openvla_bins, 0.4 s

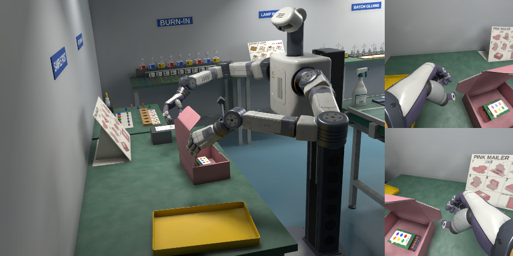R -86 -47 1887, 20 91 -36, -97 13 -19, 28, tips 15 25 125, 21 68 125, 4 69 125, -12 69 121, -28 71 109. L 25 74 1489, -12 55 83, 96 -14 24, 28, tips 15 -25 125, 21 -68 125, 3 -68 125, -12 -69 122, -27 -71 110. Base. Camera 1544, -7 -95 -31

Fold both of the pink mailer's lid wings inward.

129 132 123 128 128 128 75 128 128 128 128 128 128 128 128 128 128 128 128 128 128 128 127 129 134 128 126 127 74 128 128 128 128 128 128 128 128 128 128 128 128 128 128 128 128 128 128
